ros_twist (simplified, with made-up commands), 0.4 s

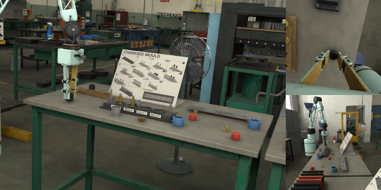R 369 -316 44, 0 0 -100, -100 0 0, 35. Base. Camera -1049 -1403 481, 88 41 -23, 44 -90 8

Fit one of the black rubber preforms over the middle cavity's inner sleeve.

twist: {linear: {x: -0.010, y: -0.107, z: 0.101}, angular: {x: 0.00, y: 0.00, z: 0.00}}
gripper: {position: 0.027}
cmd_vel: {linear: {x: 0.000, y: 0.000}, angular: {z: 0.000}}
